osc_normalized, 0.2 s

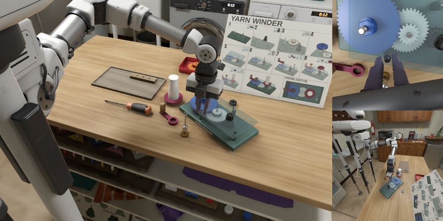R 631 -298 889, 0 1 -100, -10 -99 -1, 17. Base. Camera -60 -451 1470, 71 29 -64, 37 -93 -1

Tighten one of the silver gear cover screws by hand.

[0.000, 0.000, 0.000, -0.001, -0.004, 0.689, 0.69, 0.000, 0.000, 0.000]
